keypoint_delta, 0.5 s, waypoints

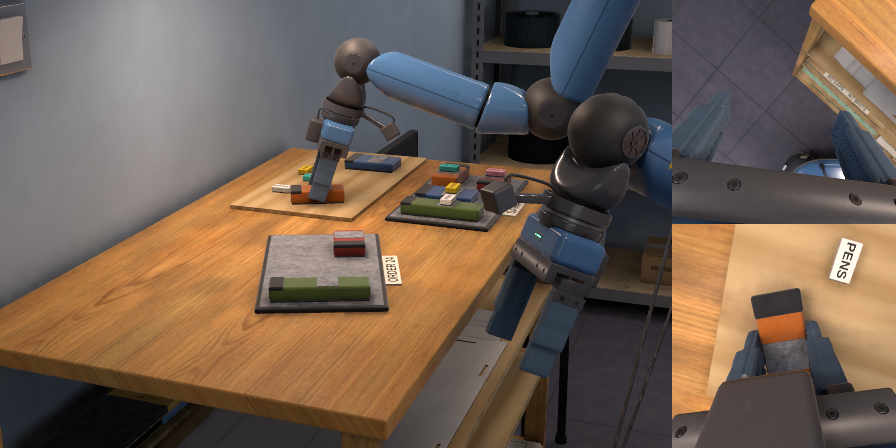R -38 483 1648, -31 95 -2, -6 0 100, 40. L 175 434 927, -37 92 -14, -16 8 98, 94. Base. Camera 512, 0 31 95, 100 2 0

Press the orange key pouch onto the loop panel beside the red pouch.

R498446478489500525510500505 B500500500
